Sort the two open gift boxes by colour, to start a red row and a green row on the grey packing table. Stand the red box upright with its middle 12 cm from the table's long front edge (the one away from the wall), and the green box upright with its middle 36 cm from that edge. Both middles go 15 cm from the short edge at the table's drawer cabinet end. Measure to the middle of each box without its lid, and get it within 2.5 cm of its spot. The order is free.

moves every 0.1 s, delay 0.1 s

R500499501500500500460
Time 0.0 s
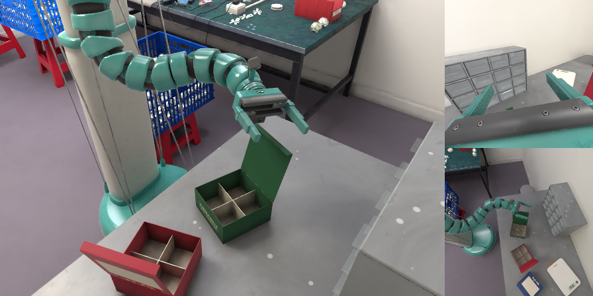C540 R529611391537512408409486462110e451614460

R496500502501500500460
R490500502502500501460
R479502503505500501460
R467504504509500502460
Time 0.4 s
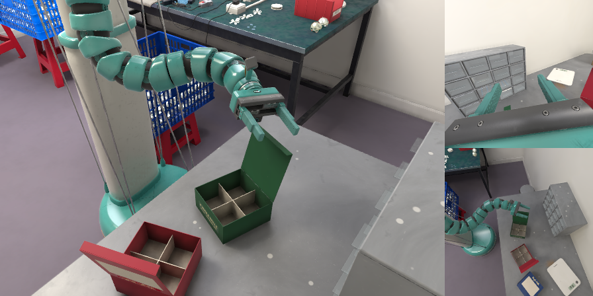C540 R526612391537515408409486461065e449614460

R458511505512499503473
R454517507513499503500
R456525508514499503500e460503507
R459533509514499504500e463504510
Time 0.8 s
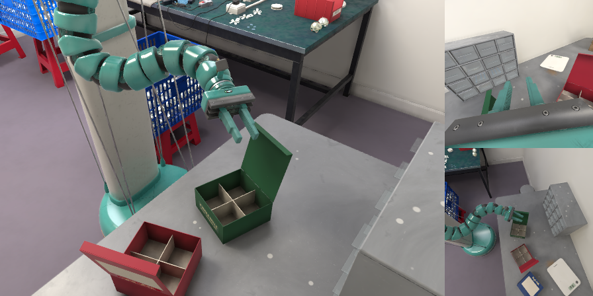C540 R508617394538532413410490457030e434613460

R463539510514499505500e467505511
R466543511514498505500e470505510
R469544511515498504500e473505510
R471544511515498504500e476504509
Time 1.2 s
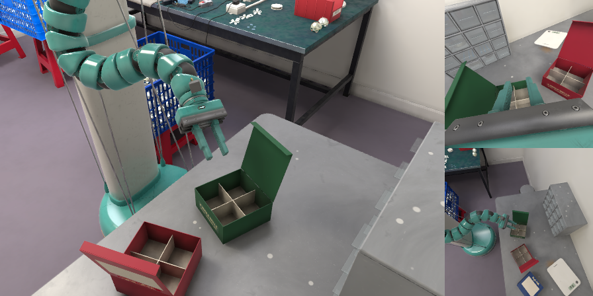C540 R493634398537552423412494454030e420616465

R473544512514498505500e478504507
R476541512512498505500e482504504
R482532509510498504500e487503502
R488521506507499502500
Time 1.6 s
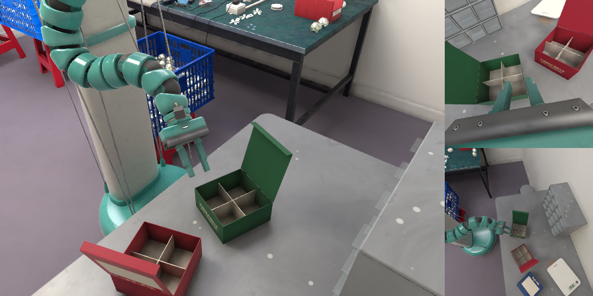C540 R482652403536568435413498450030e411617468

R493512504504500501500
R497507503502500501500
R499503502
hold
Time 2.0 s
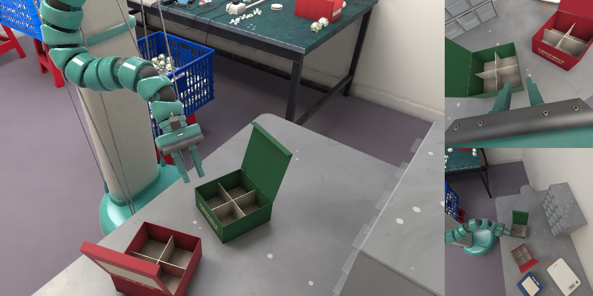C540 R480658404535572440413500450030e408618469

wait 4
R500499502
hold
hold
R500500500500500500495
R502503498
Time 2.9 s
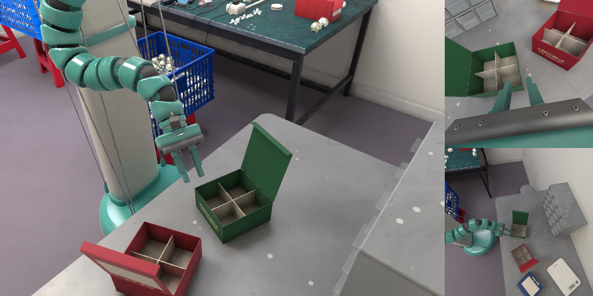C540 R480658405535572440413500450030e408618469

R504507494
R508515488
R511521483500500500495
R511522483
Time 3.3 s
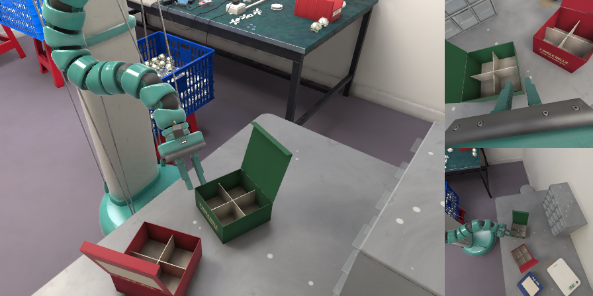C540 R482662401535572440413500450020e410619467

R509520486500500500495
R508513490
R505509493500500500495e508503497
R503505496
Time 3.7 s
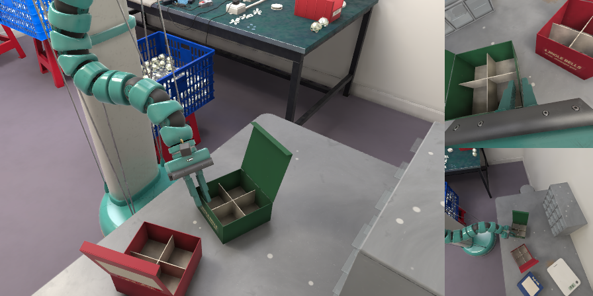C540 R486670394535572440413500450010e415622462

R501503498
hold
hold
R500500501500500500497
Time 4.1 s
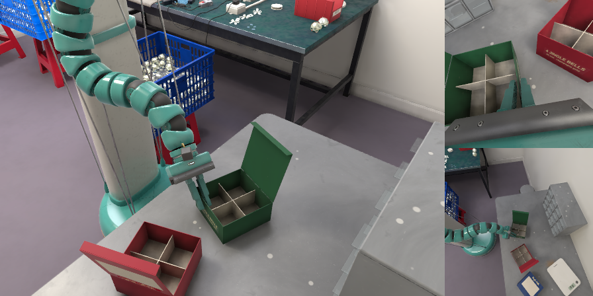C540 R486671393535572440414500450010e416622462

hold
R500499501500500500497
hold
hold
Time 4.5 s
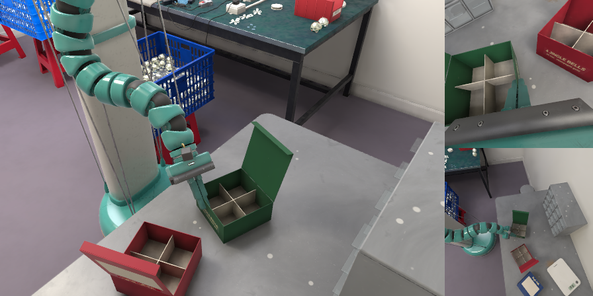C540 R486671393535572440414500450001e417622461

hold
R500495502
R500491502
R500484501
R500479501
R500482501
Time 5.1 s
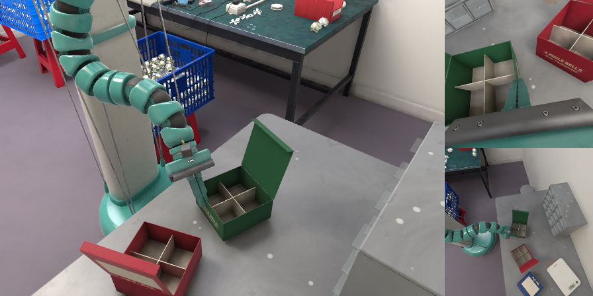C540 R486668393535572440414500450001e416621461

R500489501
R501493501
hold
hold
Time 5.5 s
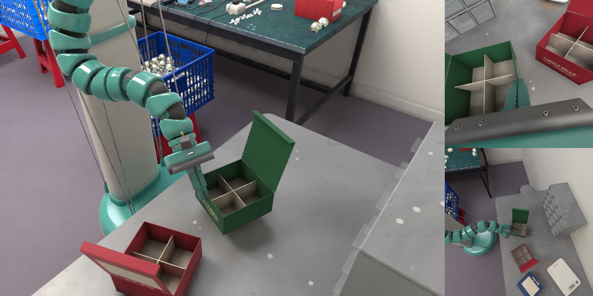C540 R486663393535572440414500450001e415619460

hold
R507498503
R515498506500498500500e513502502
R529497511500496500500
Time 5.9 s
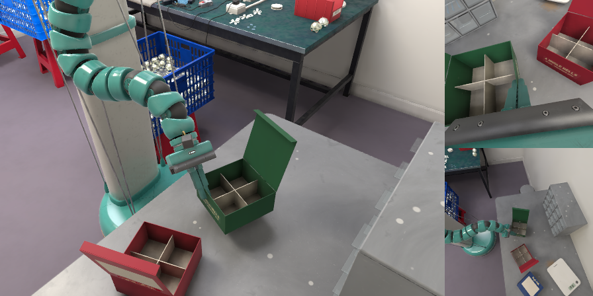C540 R488662394535572440414500450001e416619460

R541495515500495500500
R550493518500494500500
R553493519500494499500
R553493520500493499500e541497503
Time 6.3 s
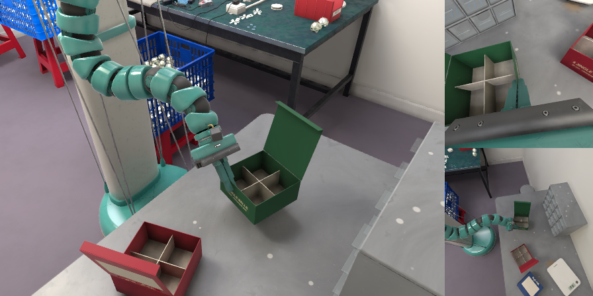C540 R506661399539572443418500443001e428619459

R554491520500493499500e543495504
R553491520500493500500e543493503
R554491521500493500500e543492503
R554491520500493500500e543490504
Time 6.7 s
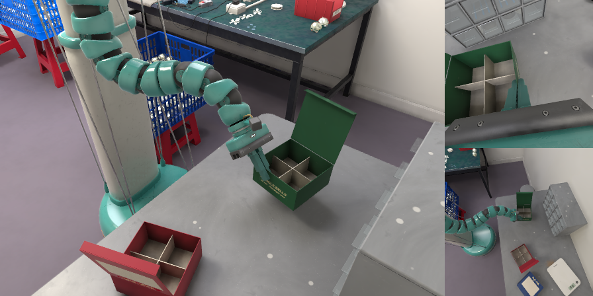C540 R530658406545572447424500435001e446617460

R553492520500493500500e543488504
R553495520500493499500e543488506
R553499520500493499500
R548508518501493499500
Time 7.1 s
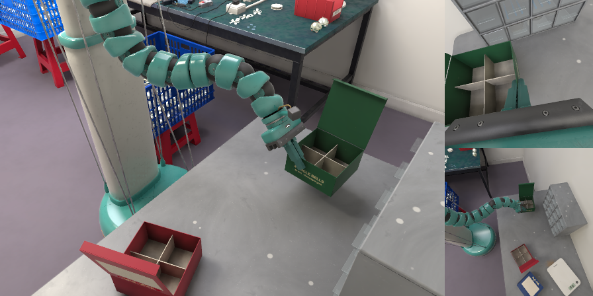C540 R553656414550572451431499428001e465612462

R542516516501494499500
R528523511
R514527507500498499500
R504523502
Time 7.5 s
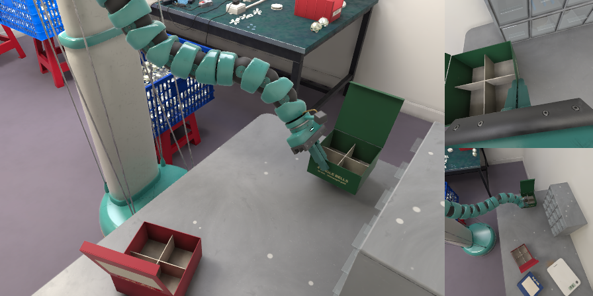C540 R569664419553572455436500424001e481608464

R498518500
R498511499500500500500
R498507499
R500502500
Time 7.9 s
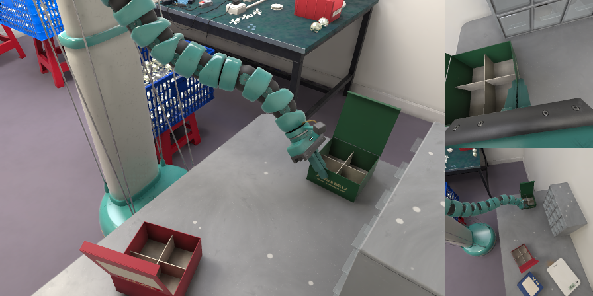C540 R569671419553572455436500423001e484608464

hold
hold
R500500501500500500519
hold
hold
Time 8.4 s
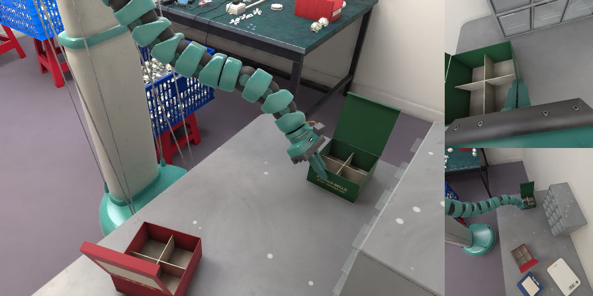C540 R569671419554572455436500423001e484608464

hold
hold
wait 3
R497493503500500500510
R494485505
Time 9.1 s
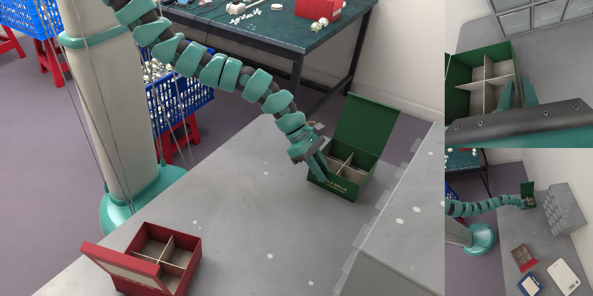C540 R569672419554572456436500423020e484608464

R489474508
R483468511500501500500
R474465507500504500500
R465469501500507501500
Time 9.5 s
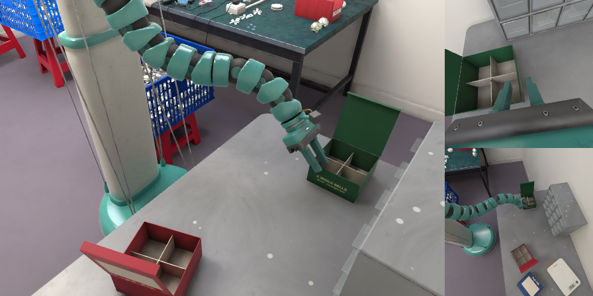C540 R565662422554572456436500423030e477610466

R456474493500511501500
R449481488500515501500
R447486482500517501500e473505504
R445493479500518501500
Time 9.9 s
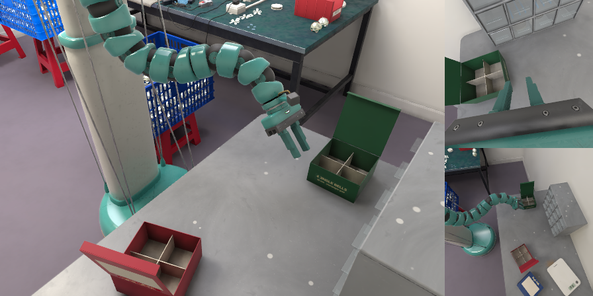C540 R548650421547572449426501433030e464612467

R446497477499518501500
R445500475499518501500
R446502474500518501500
R446503474500518501500e477504497
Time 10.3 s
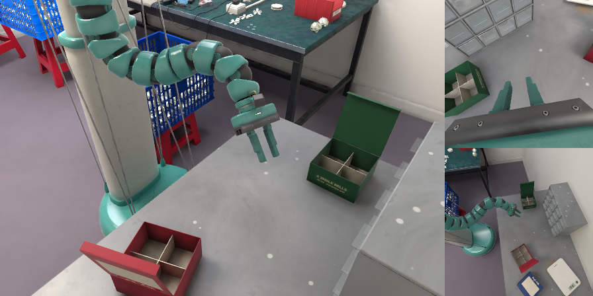C540 R525648412532573439411500454030e452614467

R446505475500518501500e478504497
R446506475500518501500e479504497
R446506474500518501500e480504496
R446506474500518500500
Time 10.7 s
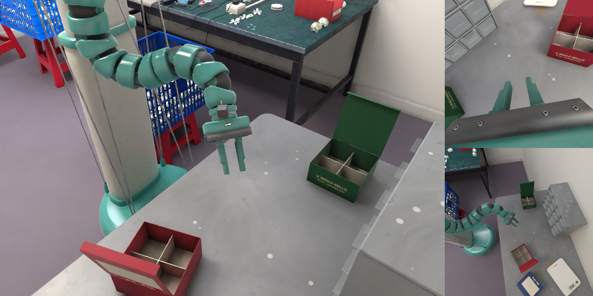C540 R502650401516573434403500477030e443616466

R446506475500518500500
R447506475500518501500
R448506475500518501500
R448507476500517500500e487503493
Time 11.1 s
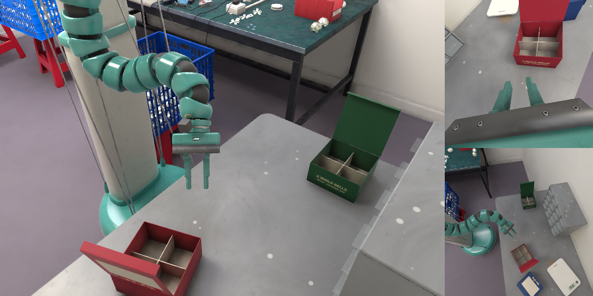C540 R479653391499574432400500503030e434617463

R450507478500516500500e489503493
R454506480500515501500e490502491
R465504485500512501500e493501491
R476502490500508500500e496500494
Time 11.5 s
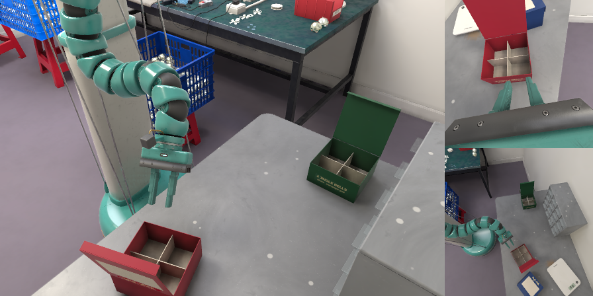C540 R458656381483574435403500526030e429618460

R487500495500505500500
R493500498
hold
hold
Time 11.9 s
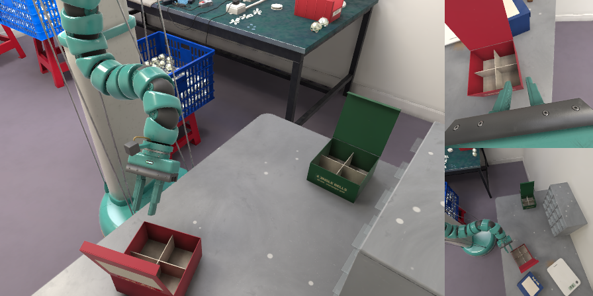C540 R451657378477574437406500534030e428618458

hold
R499502498500500500495
R497507493
R495516486
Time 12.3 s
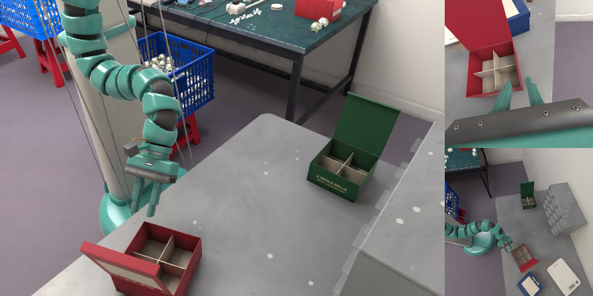C540 R450658377477574437406500534030e428618458

R493522481
R493522481
R494519484499500500495
R495514488
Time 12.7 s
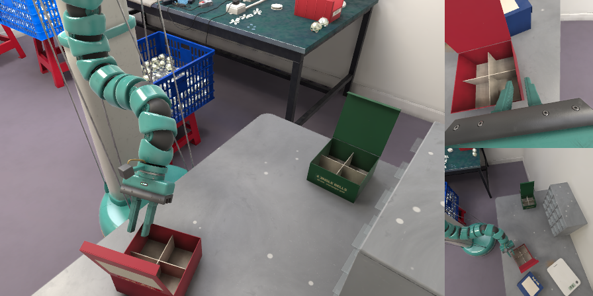C540 R448667369477574437406499534020e427620453

R496509493500500499495
R498506496
R499503497500499500495
hold
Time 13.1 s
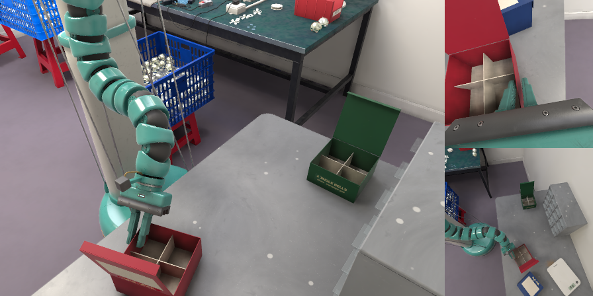C540 R446672366477574437406500534009e427621451

hold
hold
R500498501499501500497
hold
R500499501500500500497
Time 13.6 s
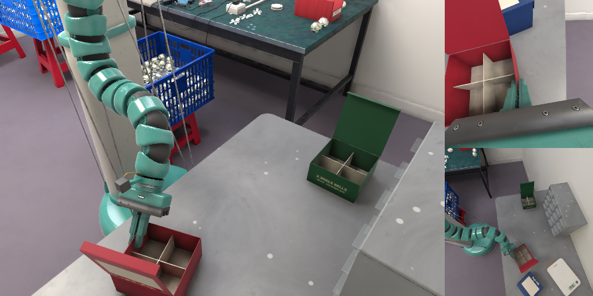C540 R446672366477574437406500534003e427621450

hold
hold
hold
R500496501
R500491501
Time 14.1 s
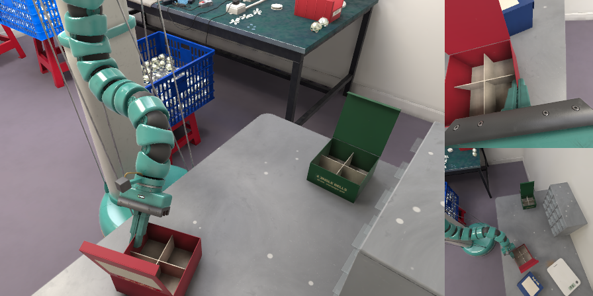C540 R446671366477574437406500534001e427621450

R500483501
R500480501
R500483502
R499488502
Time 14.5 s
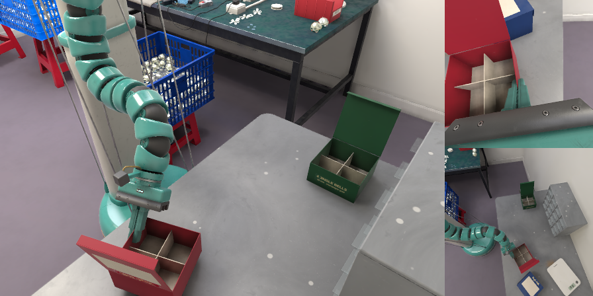C540 R446666366477574437406500534001e427619450

R500493501
hold
R500499501
Re502502503
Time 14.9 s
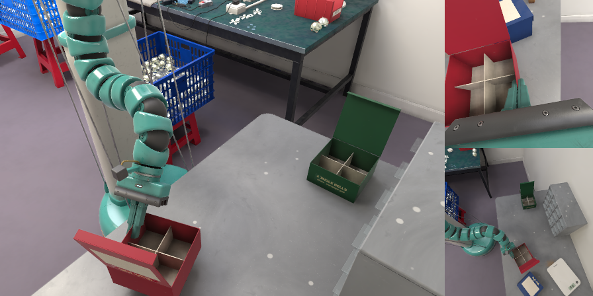C540 R446663366477574437406500534001e426618449

hold
hold
hold
R504498506499498500500
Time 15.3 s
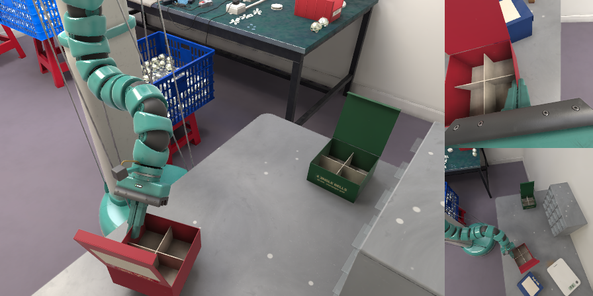C540 R446663366477574437406500534001e427619450

R510498513499496500500
R518498523500491500500
R525498532500487500500
R532497539500484499500
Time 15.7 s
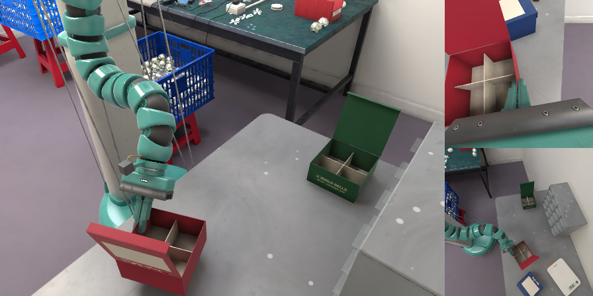C540 R450663371481574436404500528001e426619454

R536496542500482499500e494502527
R536497544500482500500
R536496544499482500500
R537495544500482500500
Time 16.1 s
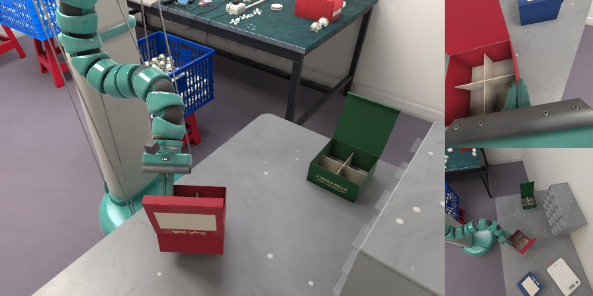C540 R465662387497574433400500504001e423620465

R536496545500482500500e497500517
R537495545500482500500e499499516
R537493545500482499500e500499513
R537491544500481499500e501498510
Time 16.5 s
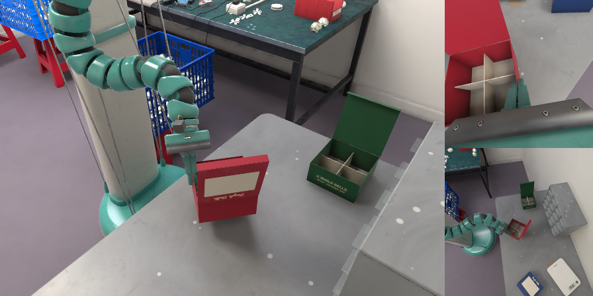C540 R480660405514574434403499478001e422620472

R537492545500481500500e503498508
R536492545500482500500e506498507
R536493546501482500500e508498506
R536494546501482500500e509498505
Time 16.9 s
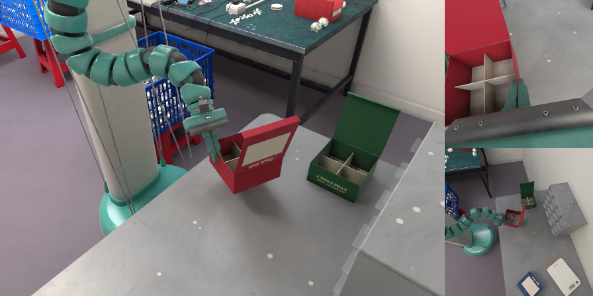C540 R496657423531574440412499453001e423619476

R536495546500481500500e511499505
R536499546500481499500e512500505
R535504545500482499500e513502506
R531513541500485500500
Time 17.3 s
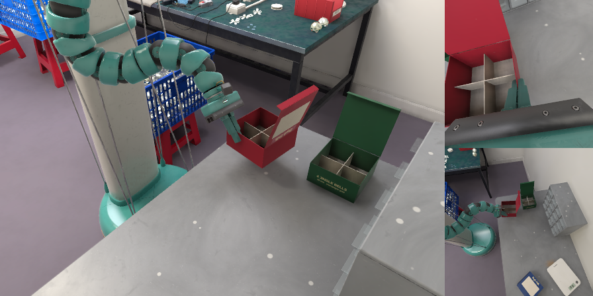C540 R512655442546574451428499431001e428619478

R526521535500488500500
R517526523501492499500
R508528512
R503521505
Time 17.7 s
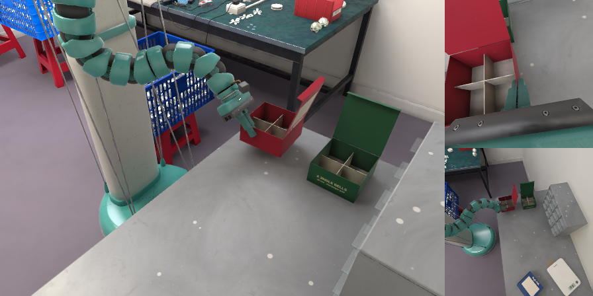C540 R523664456553574460441499419001e433621480

R500516502
R501509501
R500505501
hold
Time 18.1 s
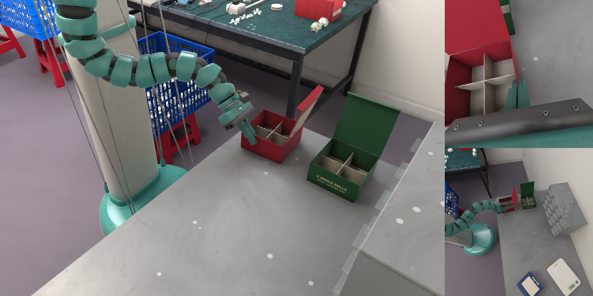C540 R524671457554574461442500419001e433623481

R499501501
hold
hold
R500501500500500501519
Re501500503
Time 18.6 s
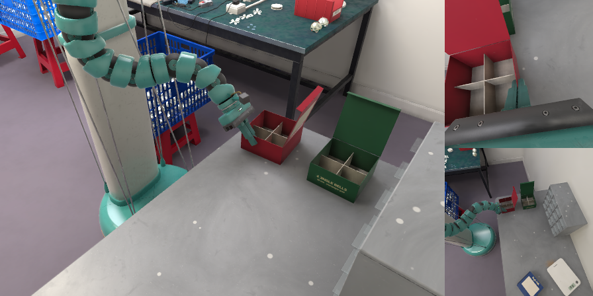C540 R524671457555574461442500419001e433623481

hold
R500501501
hold
hold
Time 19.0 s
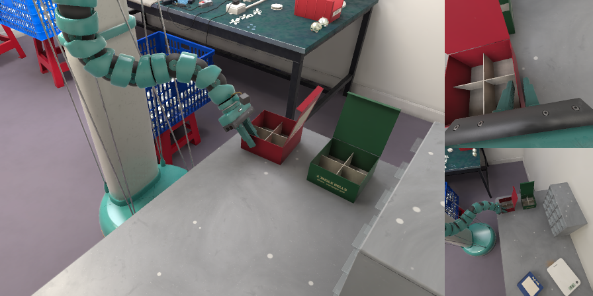C540 R524672457554574461442500419020e433624482

R499497502500500500510
R497492503
R493484505
R488475509
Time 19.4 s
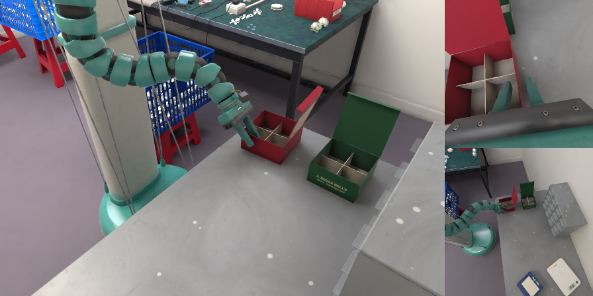C540 R523670457554574461442500419030e433623482

R484467513500500500530
R479463515e485489505
R478463516e485489506
R479466515e487490504
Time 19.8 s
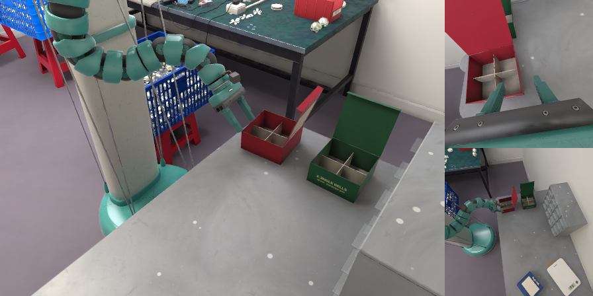C540 R515656462554574461442500419060e427619483

R483474513e490492502
R488483509
R494490506
hold
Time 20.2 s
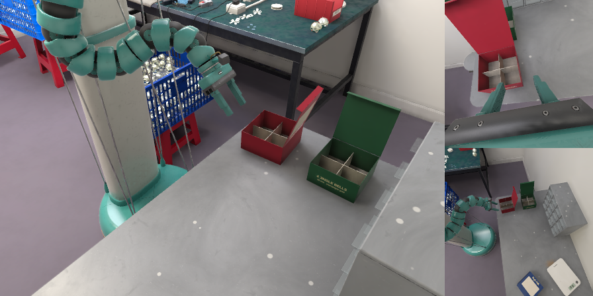C540 R509646467554574461442500419060e423616484

hold
hold
hold
hold
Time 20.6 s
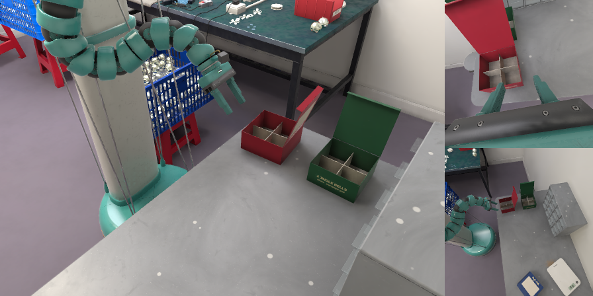C540 R509645467554574461442500419060e423616484

hold
hold
hold
hold
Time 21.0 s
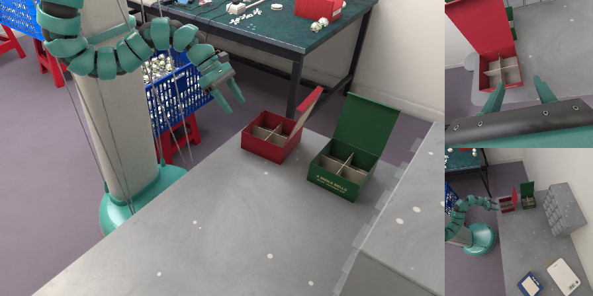C540 R509645467554575461442500419060e423616484

done
